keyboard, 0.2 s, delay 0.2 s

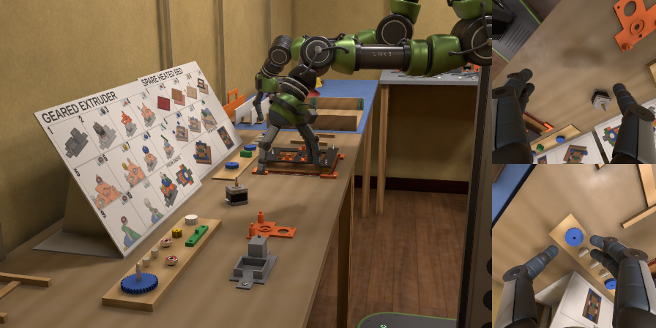R 63 373 1817, 0 100 0, 63 0 -77, 48, tips 0 -33 146, 12 32 146, -12 32 146. L 84 341 1173, 0 100 0, -87 0 -50, 122, tips 0 70 146, 12 -69 147, -12 -69 147. Base. Camera 444, -1 28 96, 100 2 0

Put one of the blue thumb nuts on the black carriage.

L> x1
